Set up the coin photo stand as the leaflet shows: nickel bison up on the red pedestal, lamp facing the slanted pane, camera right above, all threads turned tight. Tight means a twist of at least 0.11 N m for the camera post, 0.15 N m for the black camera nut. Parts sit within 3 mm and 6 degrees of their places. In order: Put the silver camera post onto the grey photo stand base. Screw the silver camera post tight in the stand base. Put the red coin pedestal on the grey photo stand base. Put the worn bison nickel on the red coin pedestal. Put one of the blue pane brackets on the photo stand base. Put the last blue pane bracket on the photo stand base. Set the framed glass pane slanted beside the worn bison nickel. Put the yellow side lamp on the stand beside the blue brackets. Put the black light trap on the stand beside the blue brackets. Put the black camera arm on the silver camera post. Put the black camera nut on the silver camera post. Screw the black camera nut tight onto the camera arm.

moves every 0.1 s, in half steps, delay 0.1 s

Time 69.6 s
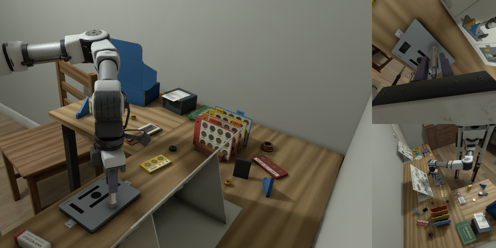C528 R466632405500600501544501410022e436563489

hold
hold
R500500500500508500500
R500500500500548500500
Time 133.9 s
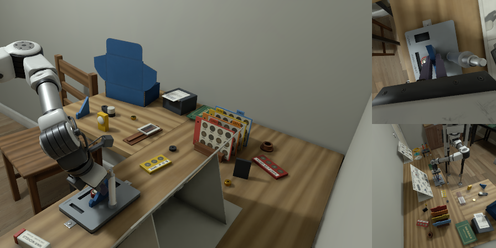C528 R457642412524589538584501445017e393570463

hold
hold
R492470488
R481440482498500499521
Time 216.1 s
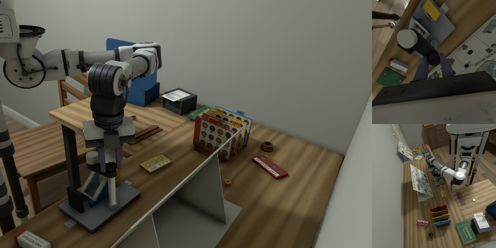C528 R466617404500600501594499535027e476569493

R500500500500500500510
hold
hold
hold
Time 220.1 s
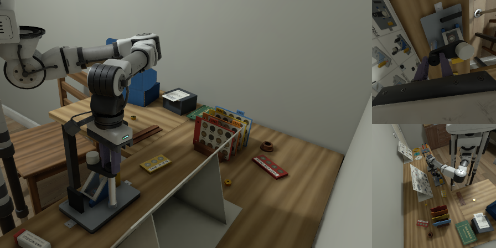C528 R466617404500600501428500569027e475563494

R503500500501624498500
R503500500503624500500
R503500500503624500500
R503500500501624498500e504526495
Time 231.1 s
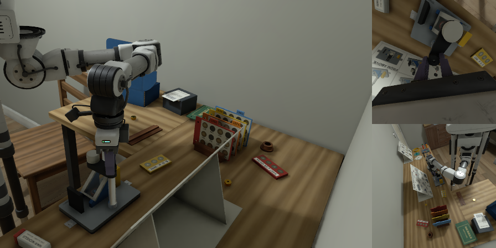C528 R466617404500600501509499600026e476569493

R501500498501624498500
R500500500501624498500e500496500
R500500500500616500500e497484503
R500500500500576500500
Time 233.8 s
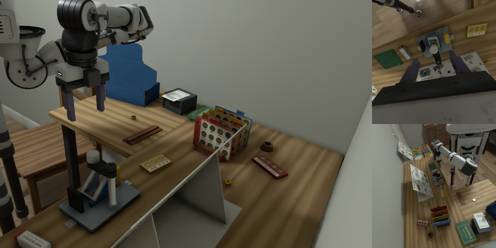C528 R449587417500600501564499577070e466545504

hold
hold
hold
hold
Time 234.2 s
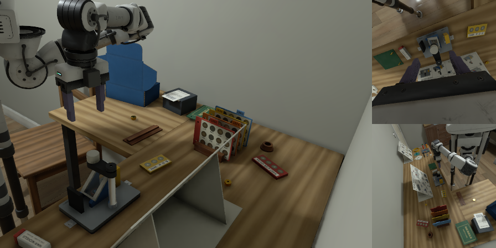C528 R449587418500600501564499577070e466545504

hold
hold
hold
hold
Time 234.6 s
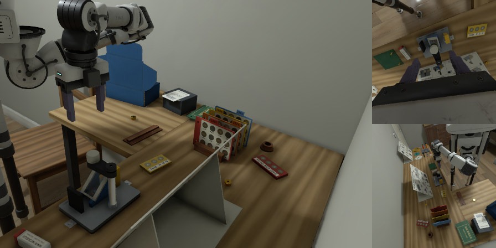C528 R449587418500600501564499577070e466545504

done
